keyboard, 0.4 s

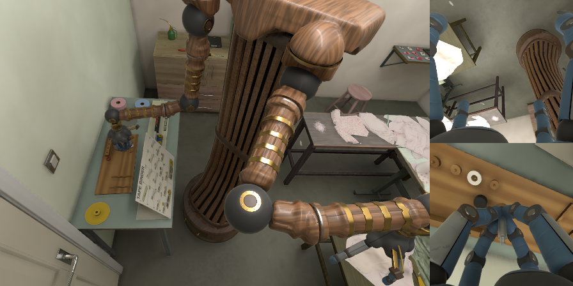R -457 1241 871, 0 100 0, -30 0 -95, 5, tips 0 -12 179, 13 0 179, 0 13 179, -12 0 178. L 536 738 191, 0 100 0, -91 0 -42, 195, tips 0 110 179, 110 0 179, 0 -110 179, -110 0 179. Base. Camera 1339, 8 79 60, 100 -10 0

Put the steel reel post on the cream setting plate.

R> d21 f1 w91 q9 x5
